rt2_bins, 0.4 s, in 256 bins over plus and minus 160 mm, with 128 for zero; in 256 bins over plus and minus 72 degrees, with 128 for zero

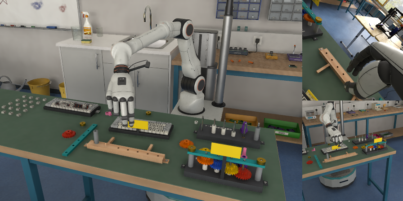R 668 -159 980, 4 3 -100, 93 37 4, 27, tips 21 42 177, 34 91 178, 9 91 178, -14 57 93, -31 55 84. Base. Camera 1560 249 1513, -86 -30 -41, -32 95 0

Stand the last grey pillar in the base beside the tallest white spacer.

0 154 58 125 128 128 128 203 128 128 128 128 128 128 128 128 128 128 128 128 128 128 128 128 128 128
